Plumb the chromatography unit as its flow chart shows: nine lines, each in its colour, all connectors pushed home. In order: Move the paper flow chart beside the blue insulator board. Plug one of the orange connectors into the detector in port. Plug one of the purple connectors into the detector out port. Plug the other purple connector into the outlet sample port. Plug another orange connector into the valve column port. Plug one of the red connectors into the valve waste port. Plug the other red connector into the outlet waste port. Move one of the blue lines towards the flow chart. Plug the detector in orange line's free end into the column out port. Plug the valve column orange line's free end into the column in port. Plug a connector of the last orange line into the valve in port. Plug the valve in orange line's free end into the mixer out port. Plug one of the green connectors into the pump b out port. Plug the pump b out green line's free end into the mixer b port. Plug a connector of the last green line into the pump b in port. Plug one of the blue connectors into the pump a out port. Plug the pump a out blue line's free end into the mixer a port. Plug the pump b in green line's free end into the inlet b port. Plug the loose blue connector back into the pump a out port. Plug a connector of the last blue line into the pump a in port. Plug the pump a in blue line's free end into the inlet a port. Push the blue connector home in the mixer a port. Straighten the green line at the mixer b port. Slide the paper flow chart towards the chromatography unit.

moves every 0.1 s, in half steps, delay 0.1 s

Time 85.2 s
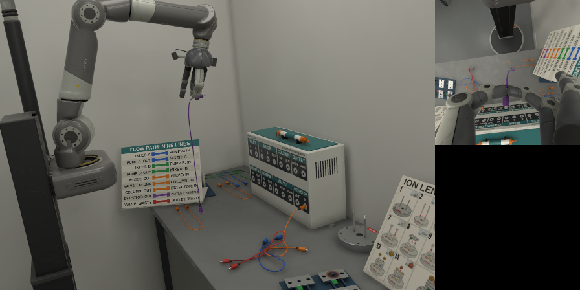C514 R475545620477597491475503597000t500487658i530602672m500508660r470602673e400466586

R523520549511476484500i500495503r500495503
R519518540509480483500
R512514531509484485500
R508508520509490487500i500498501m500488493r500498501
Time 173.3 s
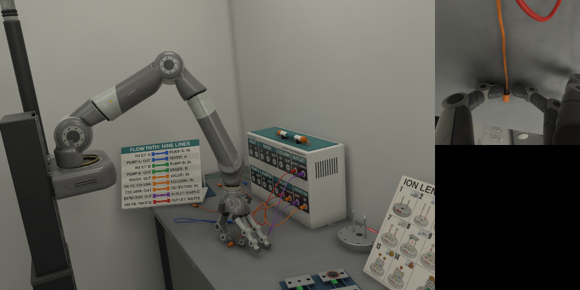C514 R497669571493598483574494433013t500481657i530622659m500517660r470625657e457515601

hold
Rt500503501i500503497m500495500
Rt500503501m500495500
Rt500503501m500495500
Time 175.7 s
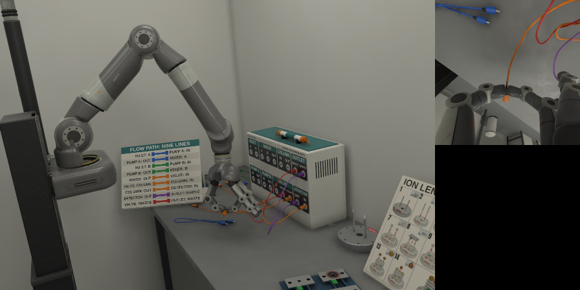C514 R493640578498599484596498472000t500486658i530606671m500508660r470612667e440492599

R492446531504446509500t500504498m500495497
R494450531502444511500i500501499m500494497r500505496
R498454532500442510500t500505498i500498501m500493496r500504497
R501456535500440512500i500497502
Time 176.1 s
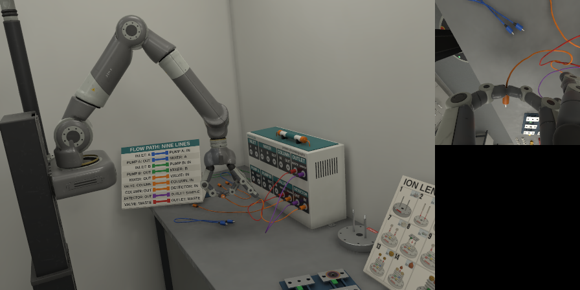C514 R491628585498599486599504515000t500486658i530609669m500508660r470611668e432483595

R507460536500440512500t500506497i500496503m500492495r500503498
R516468536498440512500i500495503m500491495r500502499
R524474535496438509500t500506497i500494503m500490494r500500499
R528478536496438509500
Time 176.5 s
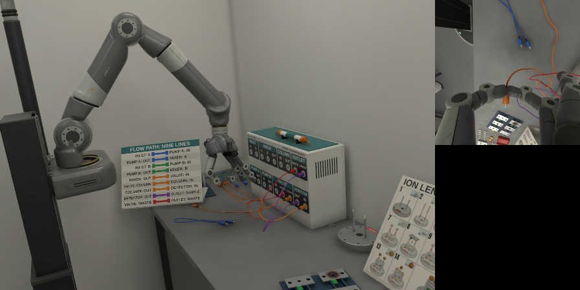C514 R493620593497599483580512558000t500487658i530604672m500508660r470612668e428480594

R532482535494440509500t500507496i500495503m500488493r500496503
R538486534494440509500i500495503r500492505
R543492531493440507500
R548494528493440505500i500497501r500497502
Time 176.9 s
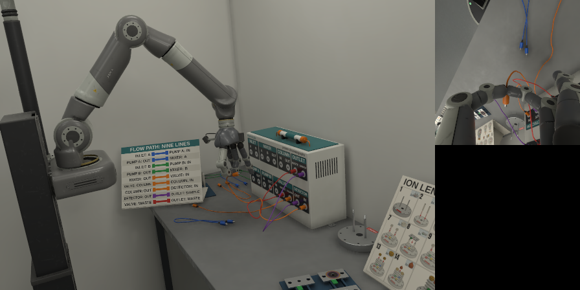C514 R501616601499598478543520588000t500487658i530598675m500508660r470606671e430482596

R550496524493442505500i500498501r500497502
R556498517491446504500
R560502514491448502500i500499500r500499500
R565504511492450500500
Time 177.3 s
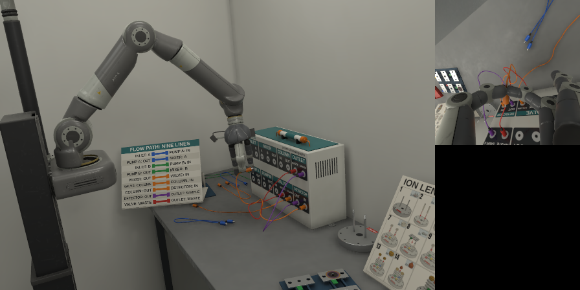C514 R513615605506596473501527596000t500487658i530596676m500508660r470602674e436487598

R568508507492454498500i500499500r500500499
R570512505494458499500r500497501
R569514503496466499500r500495502
R563514502496474497500r500494503
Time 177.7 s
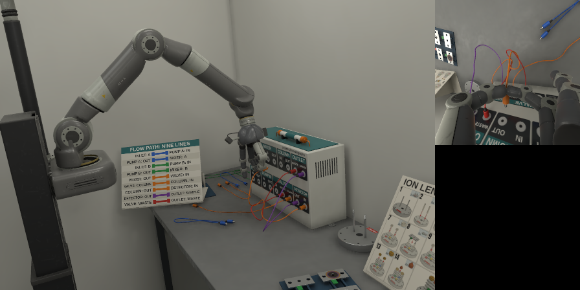C514 R529618607515595472469532590000t500487658i530595676m500508660r470600674e442493599

R553514500496482497500
R541512498498488498500
R529508499500494498500t500506497m500490494r500498501
R518504499500496498500m500491495
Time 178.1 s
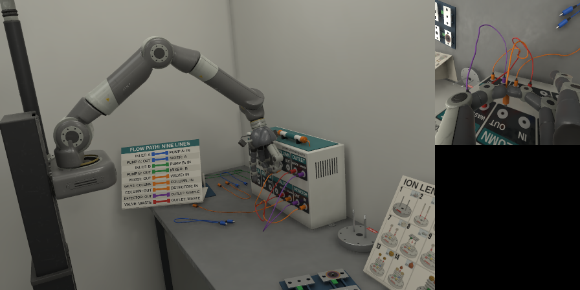C514 R540621607519594472458534584000t500487658i530595676m500508660r470595676e448501598

Rt500503498m500494497
Ri500501500r500501499
Ri500502499r500502499
hold
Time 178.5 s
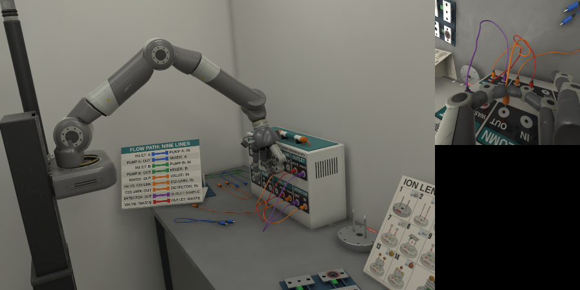C514 R541621607520594472457534584000t500487658i530595676m500508660r470595676e450502598

R502500500
R506496503
R509492504
R513494505
R513500505i500501500r500501499
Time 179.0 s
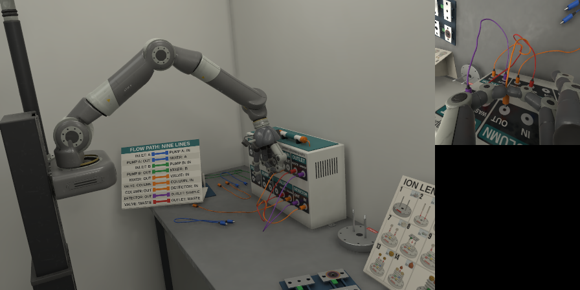C514 R543620607520594472457534584000t500487658i530596675m500508660r470596676e450502599

R511504504
R507506503
R508504502
R506500501
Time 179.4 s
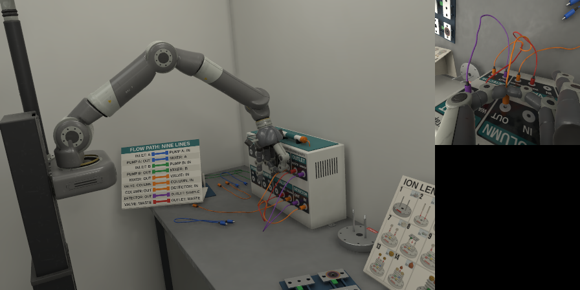C514 R545621608520594472457534584000t500487658i530598675m500508660r470597675e451505599

R504496503501498496500t500504498m500494496
R501494504503494493500t500505498i500499500m500493496r500499501
R499490506506492489500t500506497i500498501m500492495r500498501
R499488506507490487500m500491494
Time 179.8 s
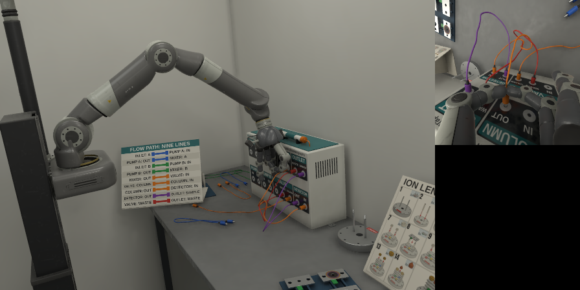C514 R546621608523594473457534583000t500487658i530597675m500508660r470597675e451504599

R498490508506492489500t500507496i500498501m500489493r500498501
R498492508505494493500t500508495m500488492
R501494506503496496500
hold
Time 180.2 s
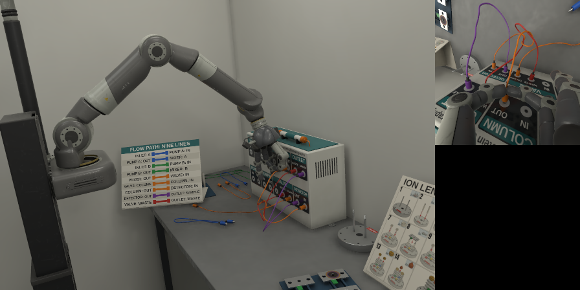C514 R545619609531593479455534582000t500486659i530595676m500508661r470595676e447499597

hold
hold
R506494503500498498500
R507494503t500514491i500503498m500480487r500503498
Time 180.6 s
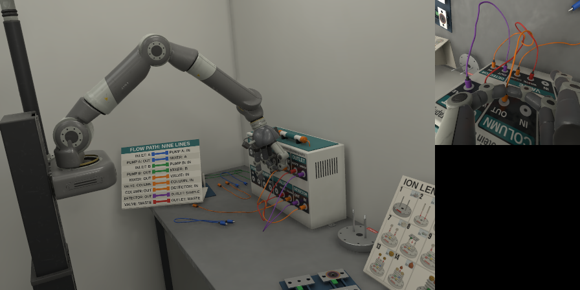C514 R545619609531593479454534582000t500486659i530595676m500508660r470595676e447498596

R511494506500496500500t500520485i500504498m500471477r500504498
R513496509500494500500t500522484i500502499m500468474r500502499
R517496509500494500500t500522483i500499501m500467473r500499501
R520494512
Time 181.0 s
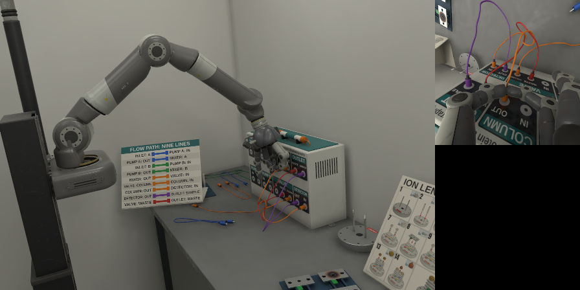C514 R546619609531593479452534581000t500487659i530598675m500508660r470598675e448499596

R520494514t500522483i500498501r500498501
R518494514
R518494512
hold
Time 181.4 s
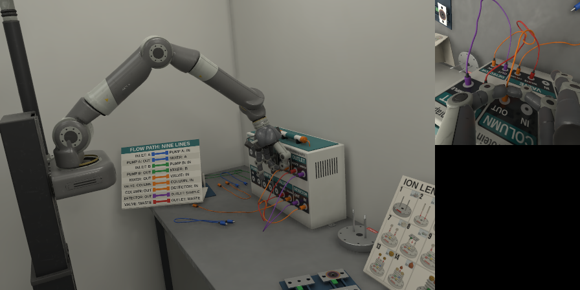C514 R547619610530593479452534581000t500487659i530596676m500508661r470596676e449500596

R520494514
hold
hold
R509496508
R502498502m500467473
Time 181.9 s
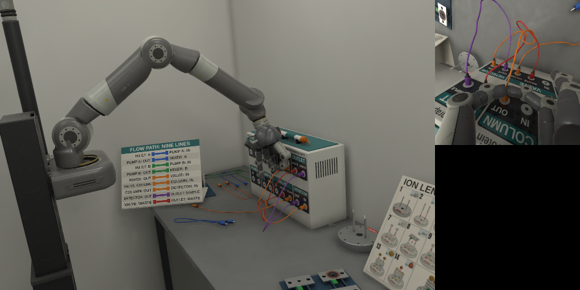C514 R547619610530593479452534581000t500487659i530595676m500508661r470595676e449501596

R500500502t500516488i500507496m500476481r500507497
Rt500504495i500519489m500494493r500517491
Rt500495499i500522487m500508499r500526483
R502498502t500493500i500517489m500510500r500521485
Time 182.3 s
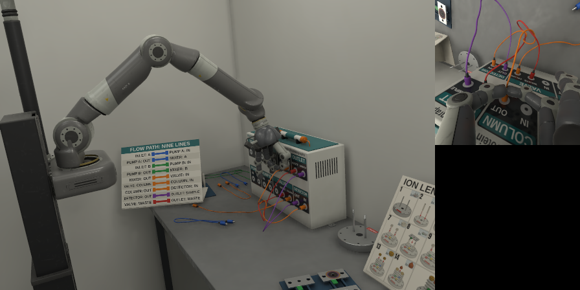C514 R547619610531593480451534581000t500487658i530607670m500508660r470607670e448499596

Rt500493500i500513490m500511501r500514489
Rt500494500m500505501r500506495
Rm500501500
R498500500t500499500
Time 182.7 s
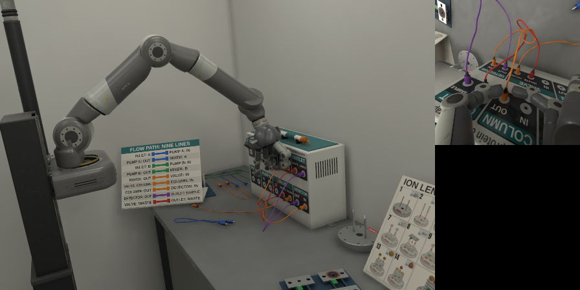C514 R547619610532593480451534580015t500480658i530624658m500518660r470625657e448499596

R493494503
R486488508500498500500t500501500
R473482515502494500500
R454480526504486503500
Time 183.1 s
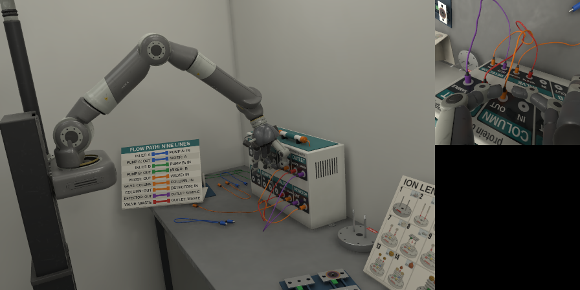C514 R545617611532593481450534580015t500479658i530624657m500518660r470625657e447498596

R431486540505470505500
R412500552507456507500
R405516559508448510500
R407530561510442512500
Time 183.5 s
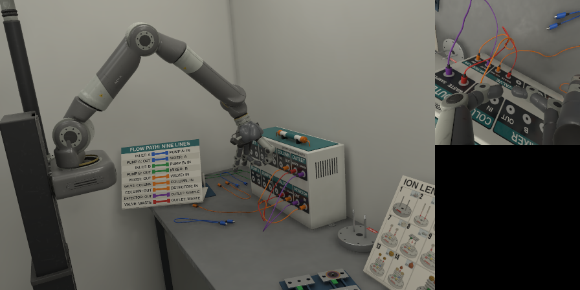C514 R528616621532595493430528565015t500480658i530624657m500518660r470625657e439489592

R409540560510438514500
R409548558508438514500
R410554556506440513500
R411558552505442515500
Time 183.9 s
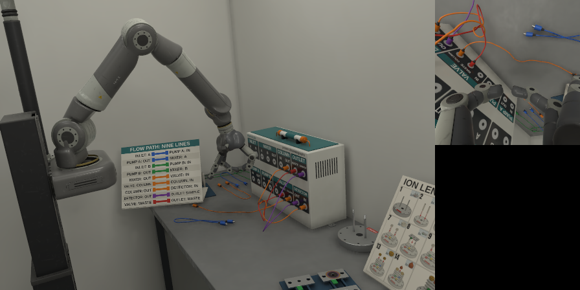C514 R508625635522597510406518528015t500480658i530624657m500518660r470625657e438487585

R411560548503446515500
R410560546501448515500
R405554547499444514500
R403548550499442514500
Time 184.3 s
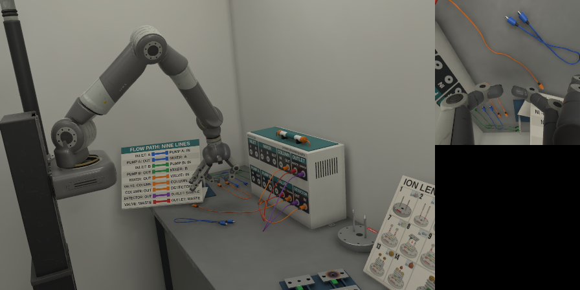C514 R487638646505598517401507486015t500480658i530624657m500518660r470625657e445494581

R405546551497442514500
R409548548495444513500
R423550542494452511500
R441550533494462509500
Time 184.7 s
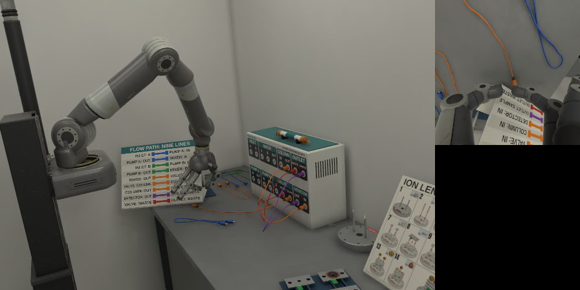C514 R466649656488599513417497445015t500480658i530624657m500518660r470625657e453504586

R464544519497476506500
R482534509500490502500
R493522503500496502500
R500512500
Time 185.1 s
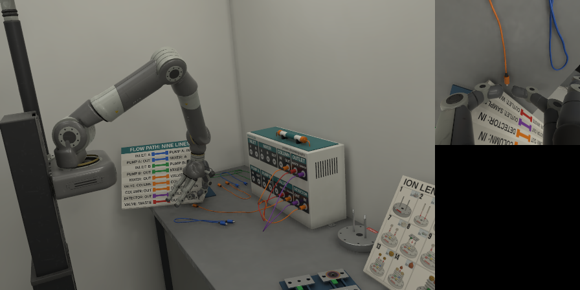C514 R459658660483598508427493432015t500480658i530624657m500518660r470625657e457512593

R502506500
hold
hold
hold
R501506496500494500500t500501500m500498500r500499500
